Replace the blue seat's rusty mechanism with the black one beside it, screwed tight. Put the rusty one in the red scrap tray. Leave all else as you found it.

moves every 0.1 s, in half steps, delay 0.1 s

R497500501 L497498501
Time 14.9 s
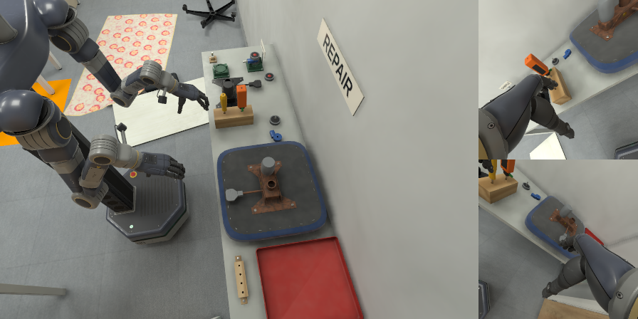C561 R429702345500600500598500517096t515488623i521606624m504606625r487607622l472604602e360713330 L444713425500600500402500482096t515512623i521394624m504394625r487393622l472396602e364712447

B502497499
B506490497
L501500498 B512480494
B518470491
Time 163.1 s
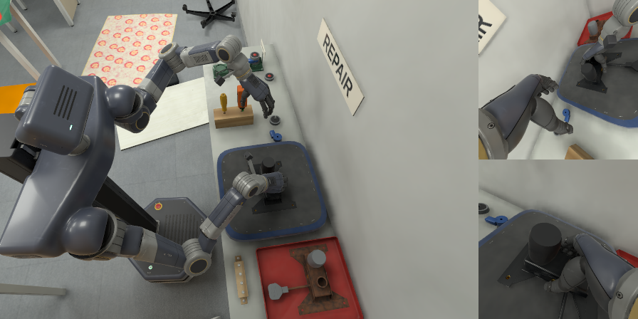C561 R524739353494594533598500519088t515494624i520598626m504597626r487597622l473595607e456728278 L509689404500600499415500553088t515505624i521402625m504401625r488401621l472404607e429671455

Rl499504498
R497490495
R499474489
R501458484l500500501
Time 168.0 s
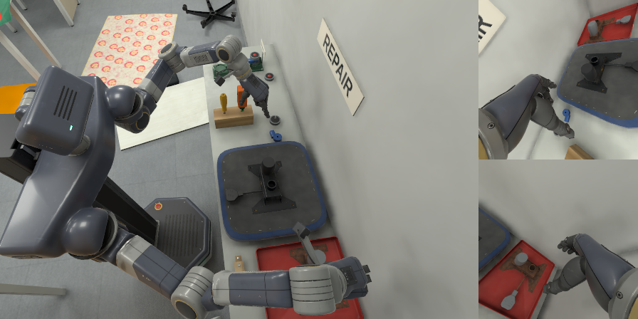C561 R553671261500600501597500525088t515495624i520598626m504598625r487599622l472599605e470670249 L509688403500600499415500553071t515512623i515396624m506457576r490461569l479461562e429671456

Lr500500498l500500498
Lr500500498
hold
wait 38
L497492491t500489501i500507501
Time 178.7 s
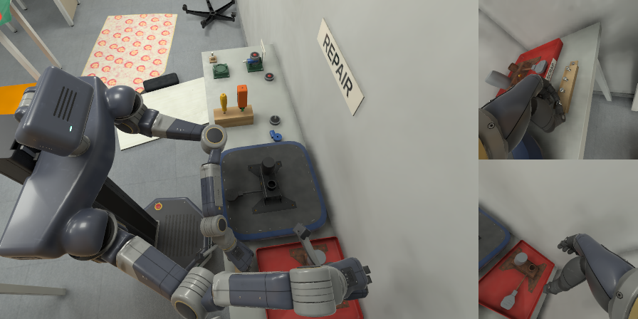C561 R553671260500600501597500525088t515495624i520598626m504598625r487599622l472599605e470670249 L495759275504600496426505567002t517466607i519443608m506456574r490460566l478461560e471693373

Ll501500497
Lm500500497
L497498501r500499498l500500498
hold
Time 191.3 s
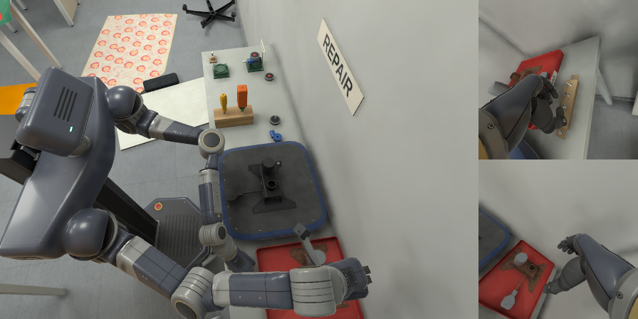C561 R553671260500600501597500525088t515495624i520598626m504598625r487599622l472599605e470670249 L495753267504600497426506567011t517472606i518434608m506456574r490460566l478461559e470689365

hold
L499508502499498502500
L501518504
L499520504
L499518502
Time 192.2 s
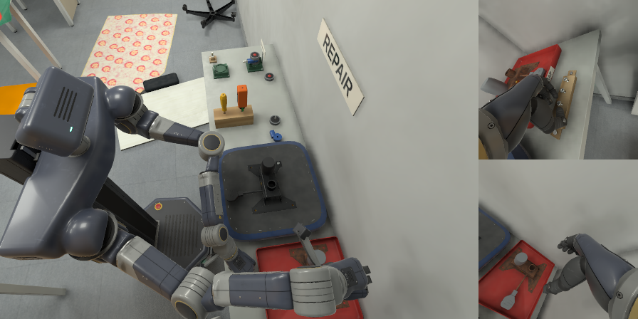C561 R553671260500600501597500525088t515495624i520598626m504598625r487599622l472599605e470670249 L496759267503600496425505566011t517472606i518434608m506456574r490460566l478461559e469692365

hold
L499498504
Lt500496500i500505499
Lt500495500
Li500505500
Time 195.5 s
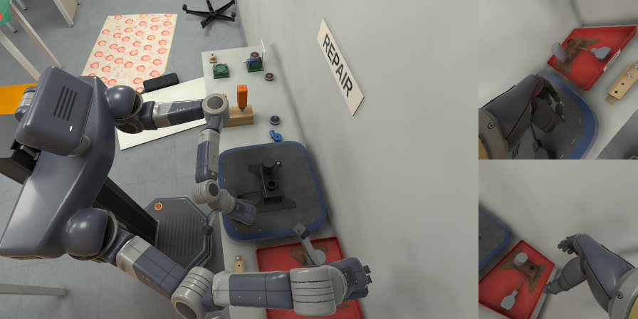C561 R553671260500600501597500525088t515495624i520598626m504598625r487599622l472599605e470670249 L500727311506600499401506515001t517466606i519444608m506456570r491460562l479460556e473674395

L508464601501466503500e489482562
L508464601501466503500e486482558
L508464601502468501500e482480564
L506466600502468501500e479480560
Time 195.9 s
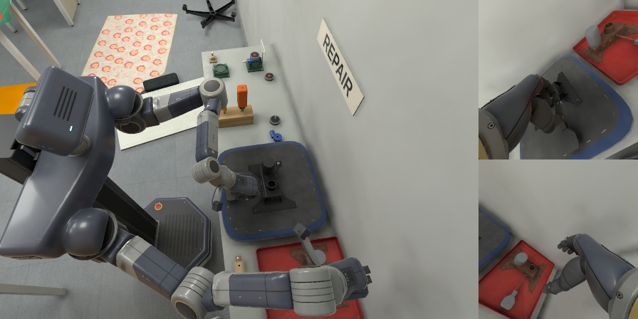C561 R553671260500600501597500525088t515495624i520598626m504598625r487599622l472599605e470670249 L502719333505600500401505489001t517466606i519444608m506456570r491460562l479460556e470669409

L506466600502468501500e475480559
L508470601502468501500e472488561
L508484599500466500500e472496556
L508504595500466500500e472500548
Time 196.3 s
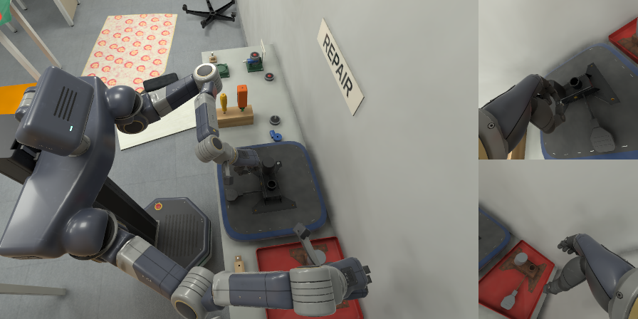C561 R553671260500600501597500525088t515495624i520598626m504598625r487599622l472599605e470670249 L504714356505600501407505465001t517466606i519444608m506456570r491460562l479460556e464666423

L505536583502468501500e479520540
L504564566502470501500e487536527
L503580545500476500500e493538515
L502582528500482500500e501542504
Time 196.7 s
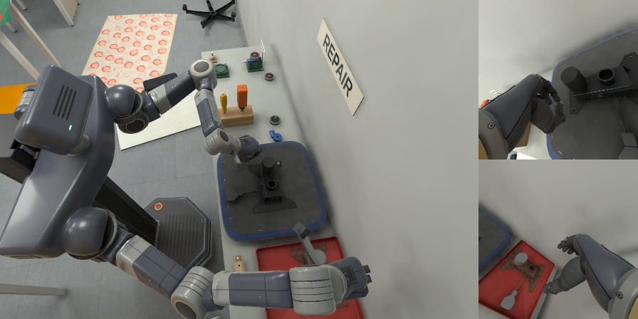C561 R553671260500600501597500525088t515495624i520598626m504598625r487599622l472599605e470670249 L506726371504600503417505445001t517466606i519444608m506456570r491460562l479460556e460673430

L500566513500490500500e503534497
L498550506500496500500
L497534501
L497520501
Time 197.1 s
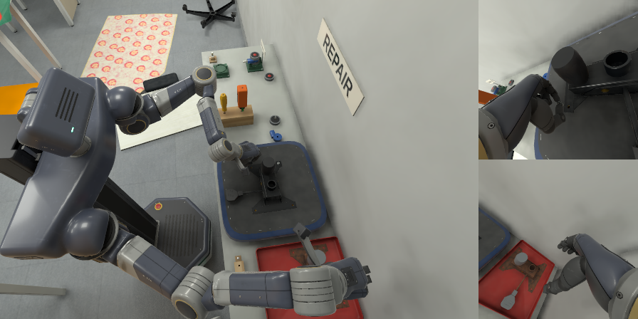C561 R553671260500600501597500525088t515495624i520598626m504598625r487599622l472599605e470670249 L506738372504600503420505441001t517466606i519444608m506456570r491460562l479460556e460679430

L496512501
L498506499
hold
hold
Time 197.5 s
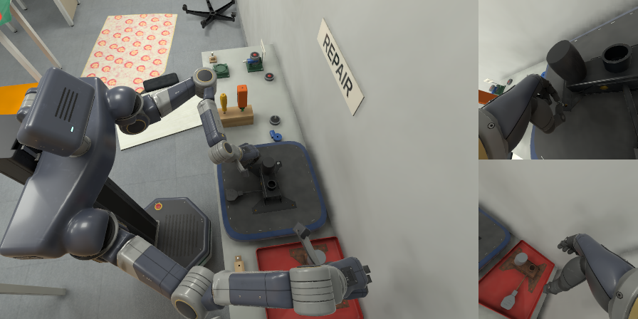C561 R553671260500600501597500525088t515495624i520598626m504598625r487599622l472599605e470670249 L506740372504600503420505441001t517466606i519444608m506456570r491460562l479460556e460680430

L497500501
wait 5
L498502499501500498500
L499504497
L499506497
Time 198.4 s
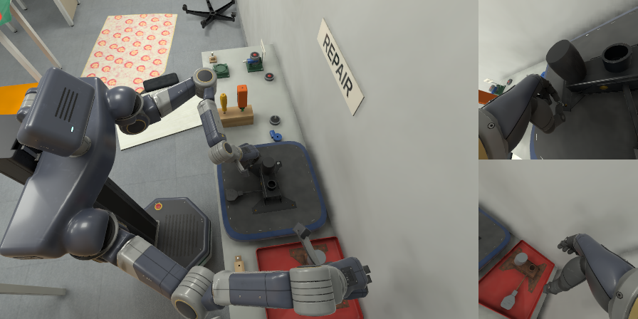C561 R553671260500600501597500525088t515495624i520598626m504598625r487599622l472599605e470670249 L506741372504600503420505441001t517466606i519444608m506456570r491460562l479460556e461681429

L498508499
L497508501
L499506504
L501504504
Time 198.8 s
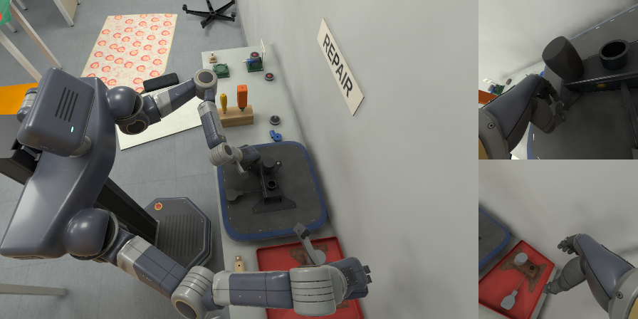C561 R553671260500600501597500525088t515495624i520598626m504598625r487599622l472599605e470670249 L506743372504600503420505441001t517466606i519444608m506456570r491460562l479460556e461682429

L499504504
L499504504
hold
L497504501
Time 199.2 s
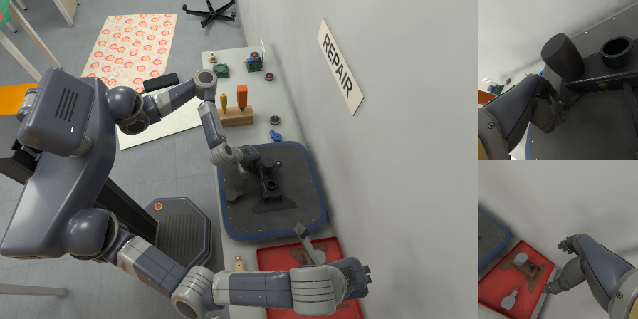C561 R553671260500600501597500525088t515495624i520598626m504598625r487599622l472599605e470670249 L506744373504600503420505441001t517466606i519444608m506456570r491460562l479460556e460682430

L497506501
L497508501
L498508499e502500494
L498506499e504494493
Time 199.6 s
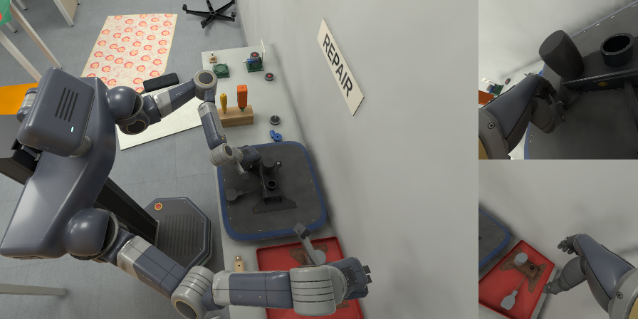C561 R553671261500600501597500525088t515495624i520598626m504598625r487599622l472599605e470670249 L506746373504600503420505441001t517466606i519444608m506456570r491460562l479460556e460683429

Le504496495
hold
hold
hold
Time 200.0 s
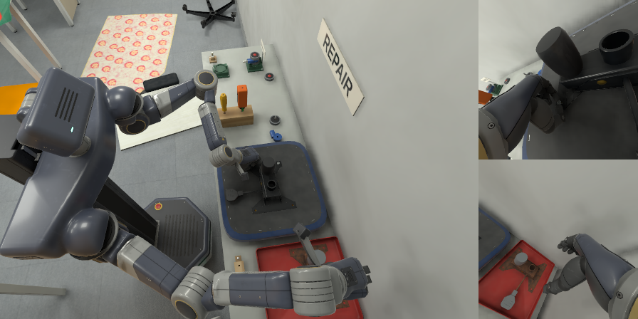C561 R553671260500600501597500525088t515495624i520598626m504598625r487599622l472599605e470670249 L506746373504600503420505441001t517466606i519444608m506456570r491460562l479460556e460682429

hold
Lt500499499i500501499
Lt500501500i500501500
Lt500502500i500498500
Lt500503501i500497500
Lt500504501i499496499
Lt500506501i499492500m500500501r500500501l500500501
Lt500502499m500500502r500500502l500500502
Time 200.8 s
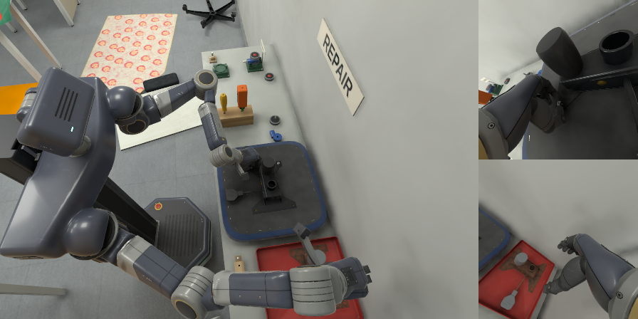C561 R553671260500600501597500525088t515495624i520598626m504598625r487599622l472599605e470670249 L506746373504600503420505441006t517470607i518441608m506456570r491460562l479460556e461682429

hold
Lm500500502r500500502l500500502
Lm500500502r500500502
L497490501i500500499m500500502l500500501
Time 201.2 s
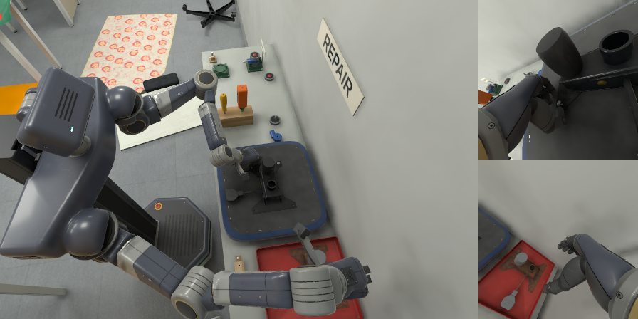C561 R553671260500600501597500525088t515495624i520598626m504598625r487599622l472599605e470670249 L506746373504600503420505441011t517471606i518435608m506456573r491460565l478461558e461682429

L497476501
L498462499
L498452499l501500501
L497444497
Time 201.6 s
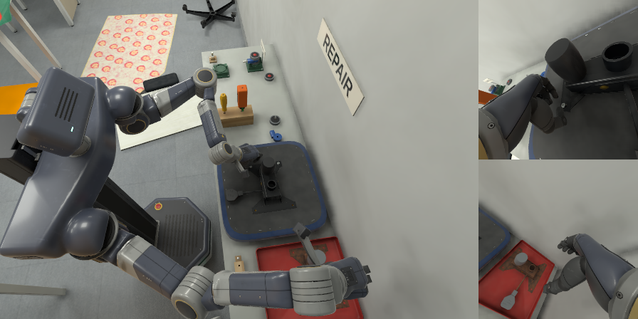C561 R553671260500600501597500525088t515495624i520598626m504598625r487599622l472599605e470670249 L506739373504600503420505441011t517471606i518435608m506456574r491460566l479461559e460679430

L495438494500504500500e498466499
L493430483500512500500e501458496
L488420471500518500500e502456492
L482424450500524500500
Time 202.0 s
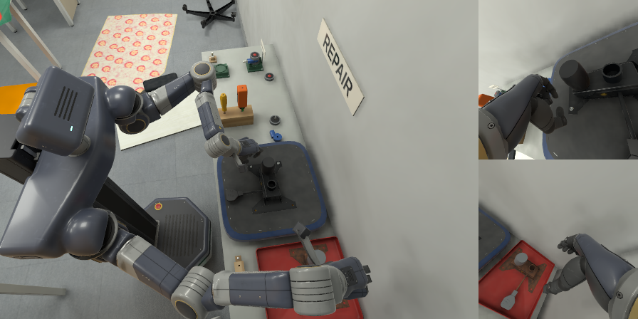C561 R553671260500600501597500525088t515495624i520598626m504598625r487599622l472599605e470670249 L505723369505600503415506448011t517471606i518435608m506456574r491460566l479461560e460670429

L476440430500530500500
L472468416500532500500
L470496409500532500500e530498446
L469516404500530500500e531500436
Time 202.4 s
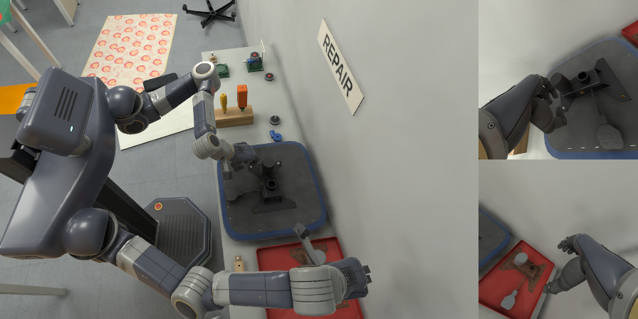C561 R553671260500600501597500525088t515495624i520598626m504598625r487599622l472599605e470670249 L499715351505600502405506469011t517471606i518435608m506456574r491460566l479461560e466667420

L471526407500528500500
L475532408500528500500
L479532407498528499500e521522433
L482534406498530499500e517518434
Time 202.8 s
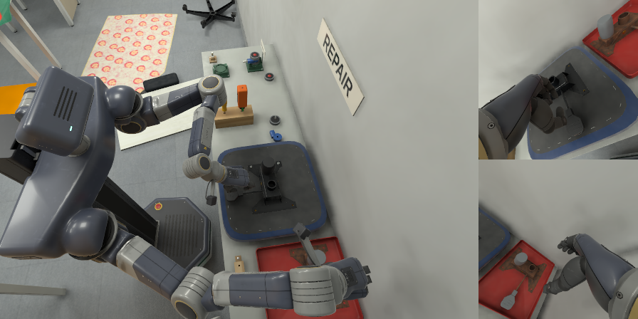C561 R553671260500600501597500525088t515495624i520598626m504598625r487599622l472599605e470670249 L494722329505600501401506490011t517471606i518435608m506456574r491460566l479461560e472670405

L485532407500530500500e513516433
L490532407500530500500e510520436
L494534406498530499500e506522441
L499534405498530499500e503522438
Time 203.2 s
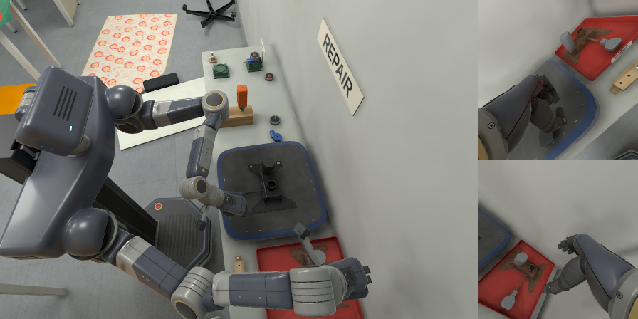C561 R553671260500600501597500525088t515495624i520598626m504598625r487599622l472599605e470670249 L492730308505600500401505514011t517471606i518435608m506456574r491460566l479461560e474674389

L502532406498528499500e498520439
L506530408498528499500e495522436
L509532406498528499500e492524439
L513534407498528499500e488524438
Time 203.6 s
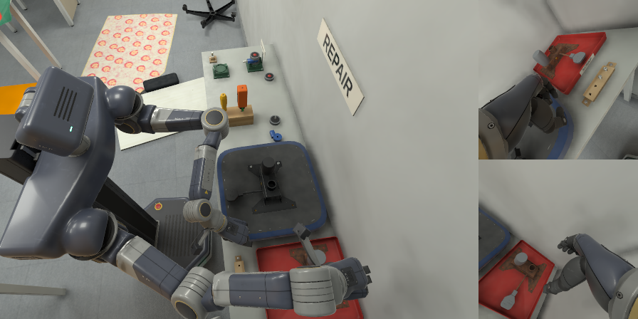C561 R553671260500600501597500525088t515495624i520598626m504598625r487599622l472599605e470670249 L493737286505600499406505535011t517471606i518435608m506456574r491460566l479461560e473679375

L514536408498530499500e485524441
L513538414498532499500e482530444
L512538422498532499500e480532445
L509536438496528499500e482526459
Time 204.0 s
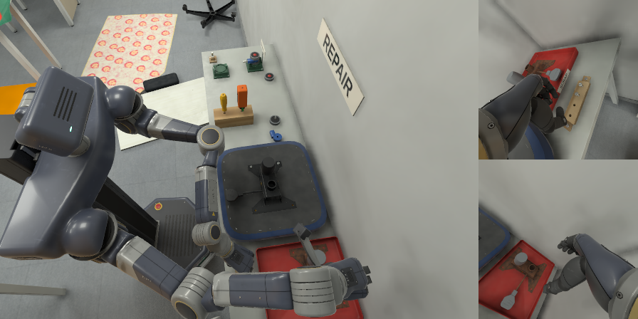C561 R553671260500600501597500525088t515495624i520598626m504598625r487599622l472599605e470670249 L496746266504600499418504556011t517471606i518435608m506456574r491460566l479461560e469684361

L506530462496522499500
L504520480498514499500
L502512492498506499500
L501508498
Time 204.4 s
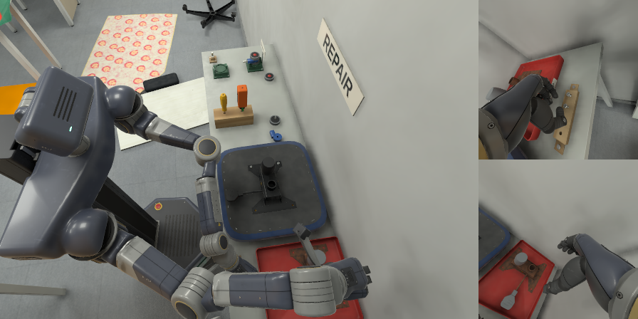C561 R553671260500600501597500525088t515495624i520598626m504598625r487599622l472599605e470670249 L497752260504600497425505566011t517471606i518435608m506456574r491460566l479461560e467688357

L499506502
L497502501
hold
L497498501500502500500
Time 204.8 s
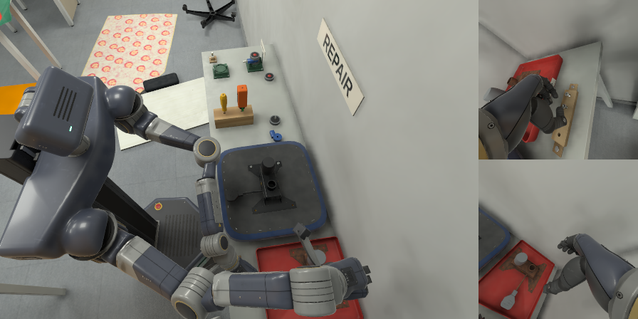C561 R553671260500600501597500525088t515495624i520598626m504598625r487599622l472599605e470670249 L497753260504600497425505566011t517471606i518435608m506456574r491460566l479461560e466688357

hold
hold
hold
L499510504
L496520505
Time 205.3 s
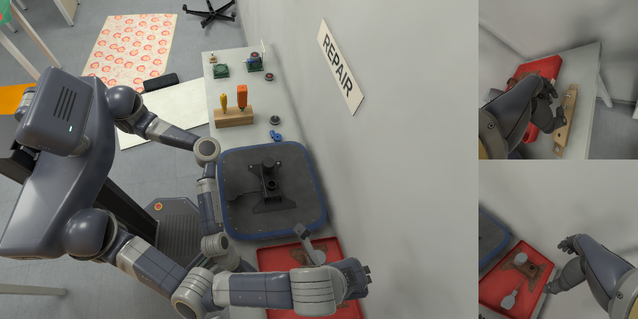C561 R553671260500600501597500525088t515495624i520598626m504598625r487599622l472599605e470670249 L497754260504600497425505566011t517471606i518435608m506456574r491460566l479461560e466689357

L497520503
L497514501
L497512501498500499500
L497512503
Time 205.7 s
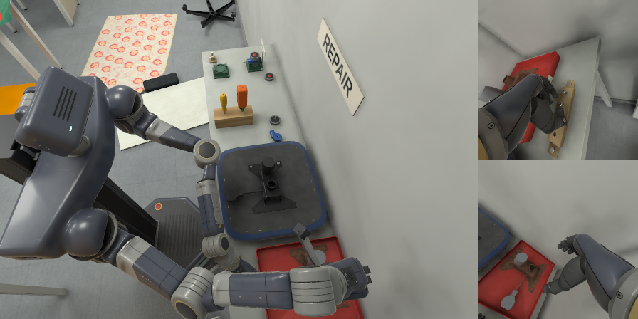C561 R553671260500600501597500525088t515495624i520598626m504598625r487599622l472599605e470670249 L497758260504600497425505566011t517471606i518435608m506456574r491460566l479461560e466691356

hold
hold
L497498501
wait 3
L497498501t500496500i500504500
Lt500495500i500505500
hold
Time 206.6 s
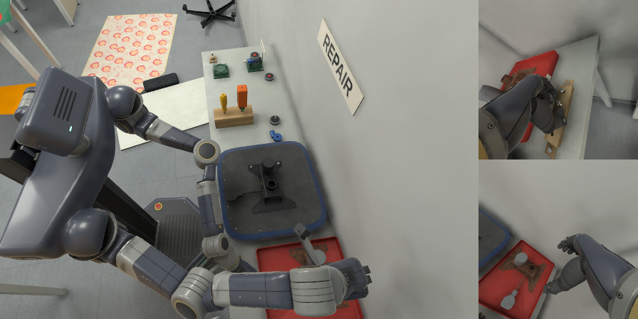C561 R553671260500600501597500525088t515495624i520598626m504598625r487599622l472599605e470670249 L497759260504600496425506566008t517470606i518436608m506456574r491460566l479461560e466692357

Li500505500
Li500505500
Lt500499500
Lt500498500i500505500
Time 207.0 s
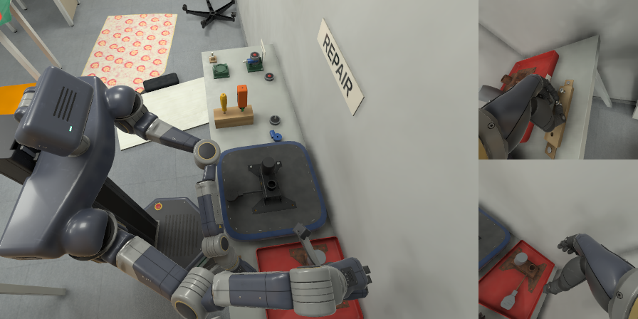C561 R553671260500600501597500525088t515495624i520598626m504598625r487599622l472599605e470670249 L497759260504600496425506566002t517466606i518442608m506456574r491460566l479461560e466692357

Lt500501499i500501499
Lt500500499i500501499m500500498r499500498l500500498
Lt501498499i501502499m500500497r499500497
Ll500500497
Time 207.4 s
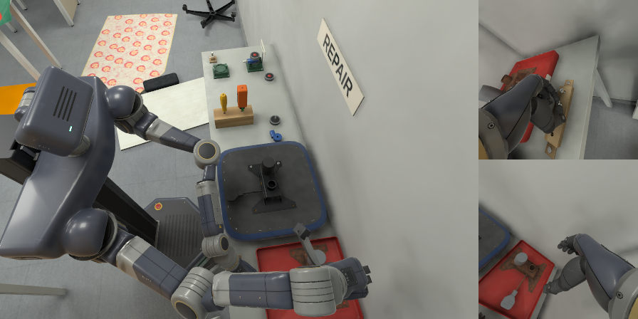C561 R553671260500600501597500525088t515495624i520598626m504598625r487599622l472599605e470670249 L497759260504600496425506566002t517467606i518443608m506456573r490460565l479460559e466692357

Lm500500497r500499498
Lt500498499i500502499r500499498l500500498
L497498501
L497492501
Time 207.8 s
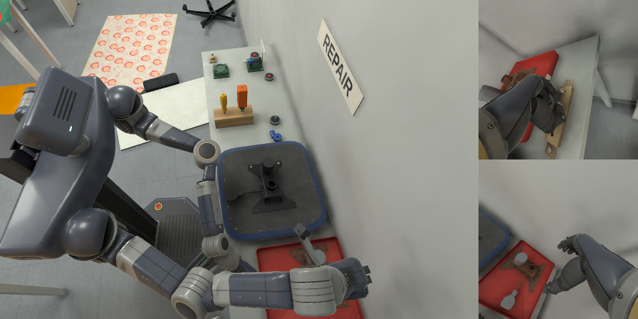C561 R553671260500600501597500525088t515495624i520598626m504598625r487599622l472599605e470670249 L497759260504600496425506566001t518466606i519444608m506456570r490459562l479460556e466692357

L497482501
L499476502
L499476504
L498470506500498500500e506480502
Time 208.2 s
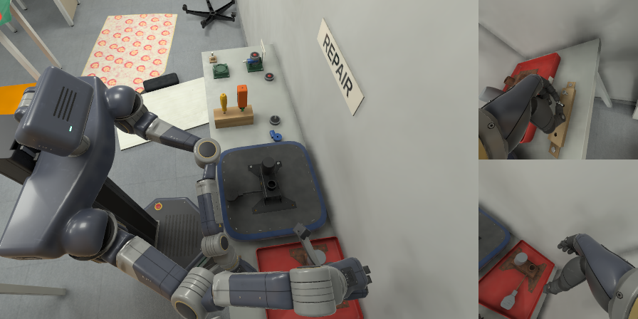C561 R553671260500600501597500525088t515495624i520598626m504598625r487599622l472599605e470670249 L497755260504600496425506566001t518466606i519444608m506456570r490459562l478460556e466690357

L500460513500494500500
L504450533500488500500
L508444555500484500500
L513454578500482500500e523470560
